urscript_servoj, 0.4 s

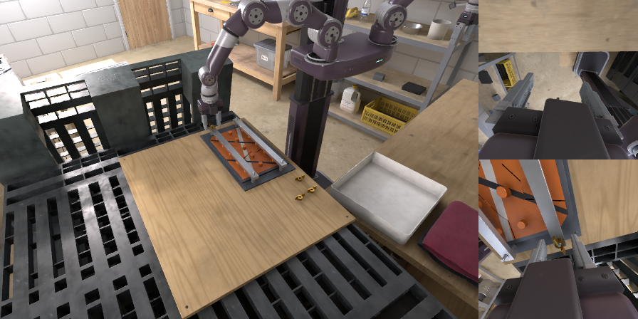R joints 105 57 19 71 -1 33 -97, -67 -656 973, 0 0 -100, -12 -99 0, 50. L joints 63 29 -12 120 0 43 -63, 216 507 1207, 0 0 -100, 0 -100 0, 94. Torso joints 895. Base. Camera 905 -1067 1672, -66 37 -65, 50 87 -1
servoj([1.8244, 1.0015, 0.3268, 1.2345, -0.0127, 0.5683, -1.6966]) # right
rq_move(119) # right
servoj([1.1037, 0.5116, -0.2132, 2.0914, -0.0055, 0.7588, -1.0994]) # left
rq_move(0) # left
set_torso([0.895])
set_base([0.000, 0.000, 0.0000])

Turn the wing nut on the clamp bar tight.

servoj([1.8266, 1.0144, 0.3209, 1.2204, -0.0092, 0.5781, -1.7027]) # right
rq_move(255) # right
servoj([1.1040, 0.5100, -0.2131, 2.0930, -0.0054, 0.7584, -1.1000]) # left
